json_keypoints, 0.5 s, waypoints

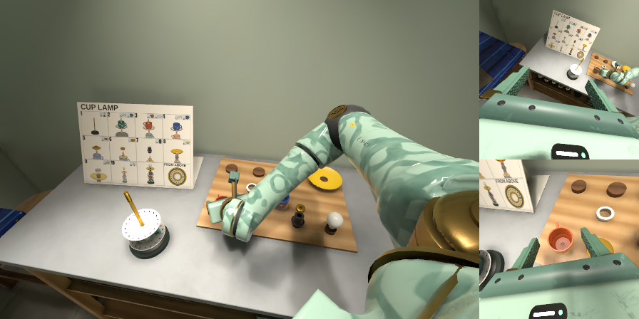R 491 -280 79, 73 -28 -62, -35 -94 0, 82. L 386 278 469, 70 -48 -53, -56 -83 1, 110. Base. Head -39 40. Camera 135 -53 597, 59 -48 -64, -63 -78 0
{"right": {"points": [402.8, -246.4, 153.2, 508.9, -232.1, 78.8, 473.0, -327.1, 78.8]}, "left": {"points": [301.4, 335.2, 532.5, 349.2, 224.2, 469.1, 421.8, 332.0, 468.4]}, "base": [0.0, 0.0, 0.000], "head": [-0.682, 0.699]}

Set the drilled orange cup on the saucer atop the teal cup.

{"right": {"points": [415.5, -251.2, 128.1, 521.5, -236.7, 53.7, 485.8, -331.7, 53.5]}, "left": {"points": [301.1, 335.1, 532.4, 349.2, 224.2, 469.1, 421.7, 332.0, 468.7]}, "base": [0.0, 0.1, 0.001]}
